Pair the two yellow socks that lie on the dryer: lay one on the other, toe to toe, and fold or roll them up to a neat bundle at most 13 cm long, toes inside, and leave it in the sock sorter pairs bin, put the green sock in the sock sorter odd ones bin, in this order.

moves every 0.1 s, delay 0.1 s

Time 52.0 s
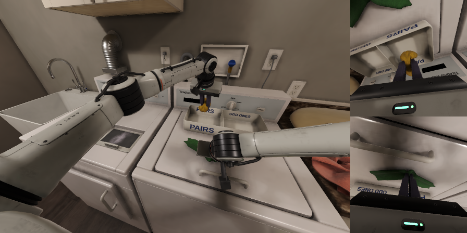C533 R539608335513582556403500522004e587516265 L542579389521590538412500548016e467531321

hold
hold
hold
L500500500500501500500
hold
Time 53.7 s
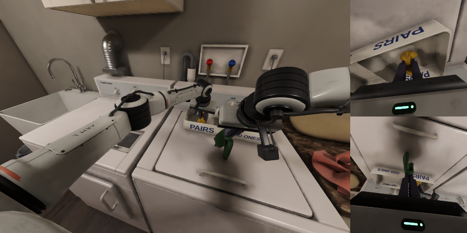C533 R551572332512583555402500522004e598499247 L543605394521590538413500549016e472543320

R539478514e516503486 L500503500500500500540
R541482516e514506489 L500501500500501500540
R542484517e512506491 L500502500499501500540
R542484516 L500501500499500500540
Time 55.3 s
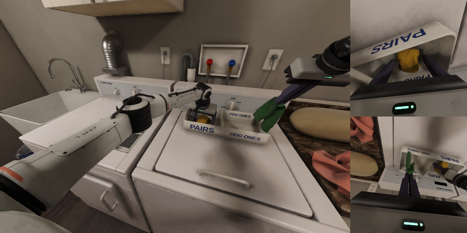C533 R596549348512583555402500521004e609505240 L543608394521590538413500549100e472545319

hold
hold
hold
hold
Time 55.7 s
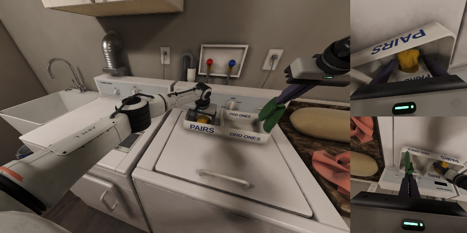C533 R596549348512583555402500521004e609505240 L543607394521590538413500549100e471545320

hold
hold
hold
hold
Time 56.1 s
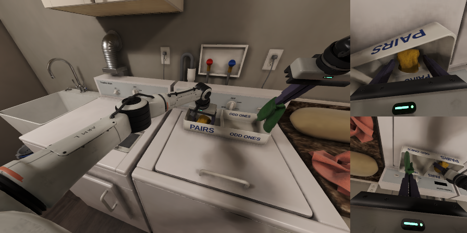C533 R596550348512583555402500521004e609505240 L543607394521590538413500549100e471545320

hold
hold
hold
hold
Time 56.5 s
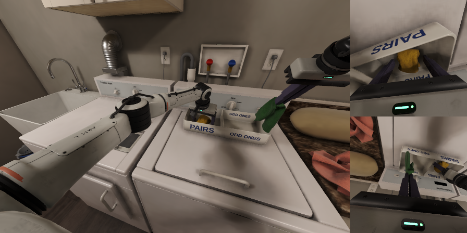C533 R596549348512583555402500521004e609505240 L543607394521590538413500549100e471545320

hold
hold
hold
hold
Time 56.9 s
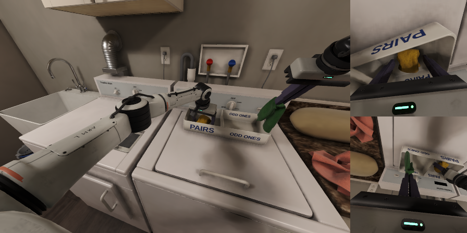C533 R596549348512583555402500521004e609505240 L543608394521590538413500549100e471545320

hold
hold
R503502511 L500489499
R506505524 L499477498
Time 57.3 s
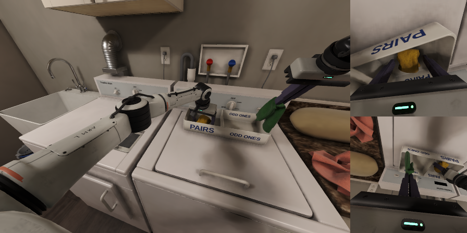C533 R596549348512583555402500521004e609505240 L543608394521590538413500549100e471545320

R509508534 L499470498
R511510538 L498468497
R510518534 L497465495
R508527526 L494465493
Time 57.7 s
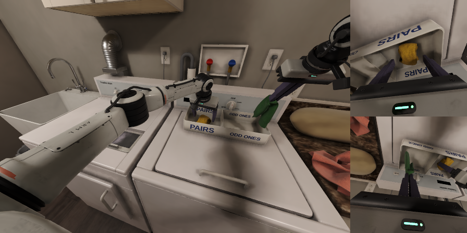C533 R600553361511583554402500521004e602509251 L542596393521590538413500549100e469539321

R505534517 L489465490
R502537509 L484465488e473480504
R496537506 L479466485
R492534507e498512506 L476468483
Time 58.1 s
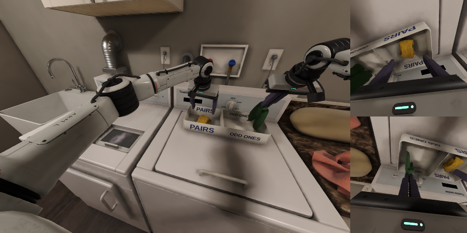C533 R602566369512583555402500521004e599517258 L538580389521590538413500549100e461531322

R487531508e494509508 L480475486
R484529508 L485483490
R483527508 L493491495
R482527509
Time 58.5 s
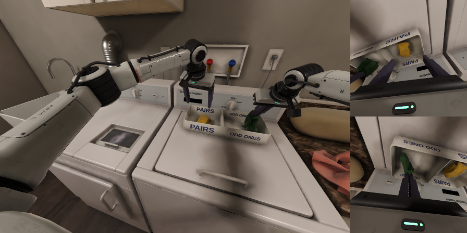C533 R597580373512583555402500521004e598522261 L529569383521590538413500549100e450526324

R483526509
R483527508
R482526508 L500500500
R483526509
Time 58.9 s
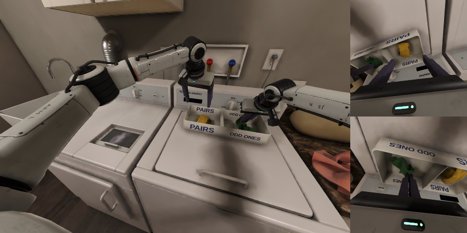C533 R589592376512583555402500521004e593528265 L529568383521590538413500549100e450525323

R485523508
R487519506500500500532
R491510504
R496503502
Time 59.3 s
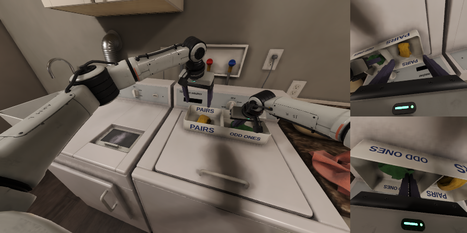C533 R583602380512583555402500521004e587534269 L529568383521590538413500549100e450525323

R498500501
R499500500
hold
hold
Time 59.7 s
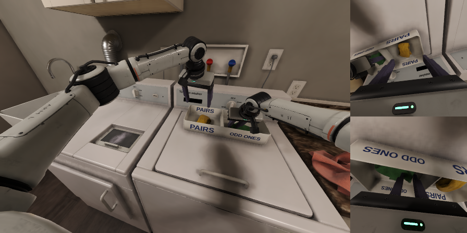C533 R581603380512583555402500521036e586534270 L529568383521590538413500549100e450525323

hold
hold
R500487498
R500473495500500500525
R500460491
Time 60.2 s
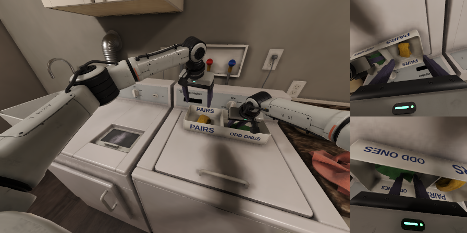C533 R581601380512583555402500521036e586533270 L529568383521590538413500549100e450525323

R502454487
R510453480
R517458472
R521464467e528472469
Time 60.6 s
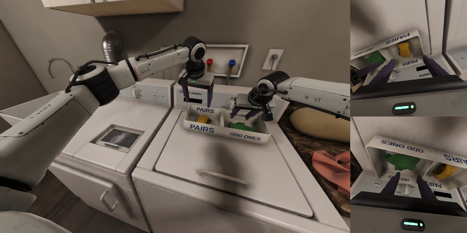C533 R583582374512582555402500521061e593522264 L529568383521590538413500549100e450525323

R523470467
R520478472
R514486480
R507493490
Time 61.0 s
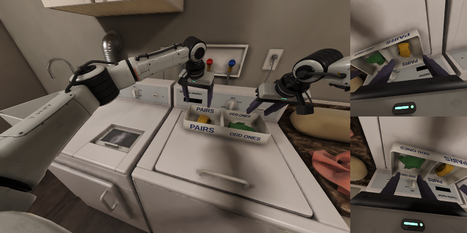C533 R592569361512582556402500521061e604512251 L529568383521590538413500549100e450525324

hold
hold
hold
hold
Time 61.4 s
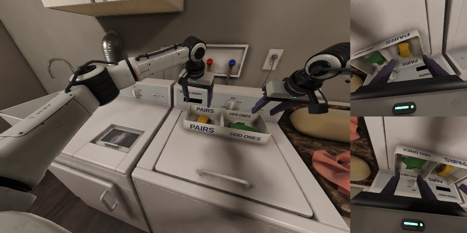C533 R594567358512583555402500521061e606511248 L529568383521590538413500549100e450525323

R500500500
hold
hold
hold
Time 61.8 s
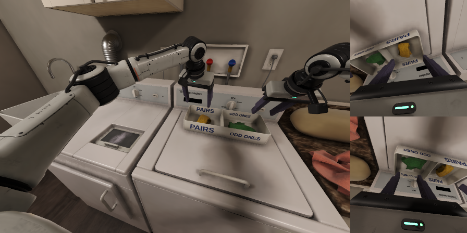C533 R594567358512583555402500521061e606511249 L529568383521590538413500549100e450525323

hold
hold
hold
hold
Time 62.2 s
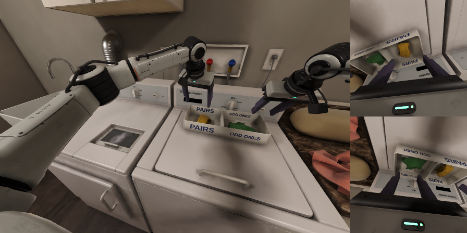C533 R594567358512583555402500521061e606511249 L529568383521590538413500549100e450525323

done
